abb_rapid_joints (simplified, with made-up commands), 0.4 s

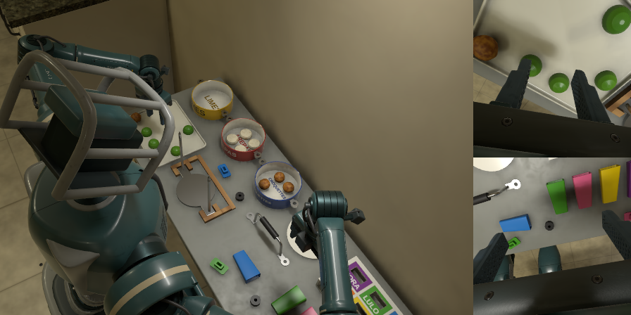R joints 99 58 -89 116 -82 96 -120, 401 -239 247, 0 0 -100, -3 -100 0, 110. L joints 91 92 -111 112 -98 71 44, 333 451 80, 1 0 -100, 37 -93 1, 48. Torso joints 398. Base. Camera -15 -524 1214, 34 50 -80, 85 -52 4
T_ROB_R: MoveAbsJ [99.4,58.3,-89.2,116.3,-82.0,95.7,-120.1], v10, fine, tool0;
T_ROB_R: g_MoveTo 110.0;
T_ROB_L: MoveAbsJ [91.4,91.6,-111.3,112.2,-97.8,71.2,43.8], v10, fine, tool0;
T_ROB_L: g_MoveTo 48.3;
Set_torso [397.5];
Set_base [0.0,0.0,0.0];

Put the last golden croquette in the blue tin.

T_ROB_L: MoveAbsJ [91.7,100.3,-113.8,105.0,-96.2,68.7,38.1], v300, fine, tool0;
